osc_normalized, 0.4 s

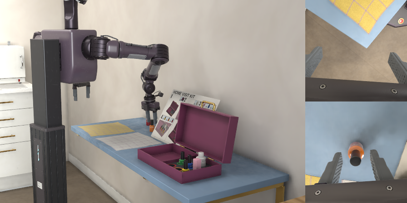R 502 -148 65, 14 0 -99, 0 -100 0, 46. L 296 270 181, 0 -1 -100, -96 -27 0, 110. Base. Camera -1158 -1817 607, 70 70 -18, 71 -71 0

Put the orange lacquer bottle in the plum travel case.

[0.001, 0.000, -0.009, 0.002, -0.001, 0.000, 0.90, 0.000, 0.000, 0.000, 0.000, 0.000, 0.000, -1.00, 0.000, 0.000, 0.000]
